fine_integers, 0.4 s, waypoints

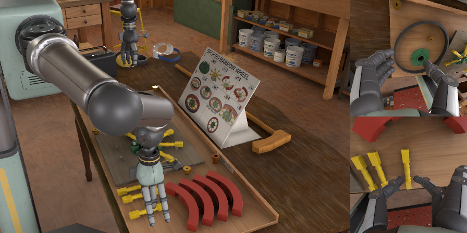R 274 -368 822, -6 -1 -100, -1 -100 1, 21, tips 0 -20 145, 23 99 132, 0 18 146, -23 101 130. L 476 408 958, -7 -23 -97, 6 -97 23, 64, tips 0 42 145, 23 -39 147, 0 -39 147, -23 -39 147. Base. Camera 20 -1168 1587, 34 80 -49, 92 -40 0
27357,-36812,82207,31290,-174,-980,2084,0,-2005,14516,2303,9917,13222,0,1849,14644,-2303,10124,13047,47571,40800,95849,29070,682,-1144,6381,0,4211,14497,2303,-3941,14672,0,-3941,14672,-2303,-3941,14672,0,0,0

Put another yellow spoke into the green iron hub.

27511,-36569,78929,31348,-105,-879,2107,0,-1956,14508,2303,10319,12827,0,1802,14636,-2303,10277,12900,47574,40871,95784,29061,688,-1152,6436,0,4173,14496,2303,-3940,14687,0,-3940,14687,-2303,-3940,14687,8,-6,-6
